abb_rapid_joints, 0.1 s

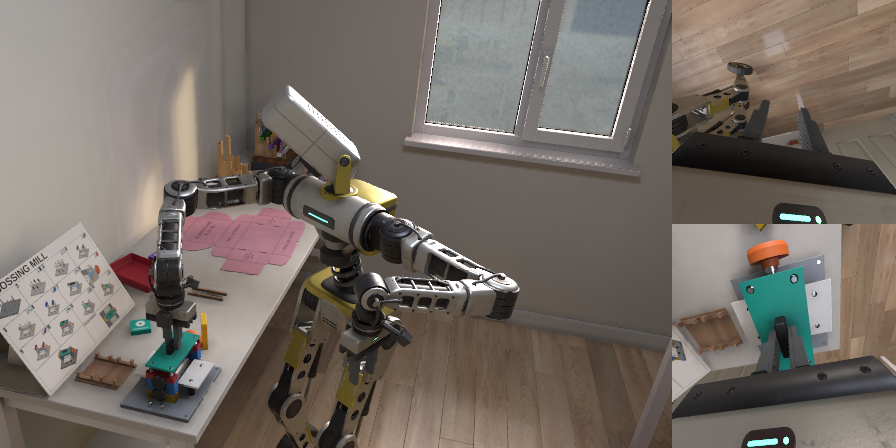R joints 92 21 -104 77 95 -78 -155, 511 -92 132, 0 -1 -100, -51 86 -1, 13. L joints 75 87 -66 121 95 -98 -55, 331 370 229, 0 -2 -100, 100 0 0, 40. Torso joints 442. Base. Camera 1121 989 1072, -66 -61 -44, -70 72 6
T_ROB_R: MoveAbsJ [92.1,20.9,-104.1,77.2,94.7,-78.0,-155.1], vmax, fine, tool0;
T_ROB_R: g_MoveTo 13.3;
T_ROB_L: MoveAbsJ [75.0,87.0,-65.8,121.4,94.9,-97.8,-55.1], vmax, fine, tool0;
T_ROB_L: g_MoveTo 40.3;
Set_torso [442.0];
Set_base [0.0,0.0,0.0];

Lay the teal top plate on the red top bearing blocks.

T_ROB_R: MoveAbsJ [91.7,20.8,-104.2,77.0,94.4,-77.6,-155.1], vmax, fine, tool0;
T_ROB_R: g_MoveTo 0.0;
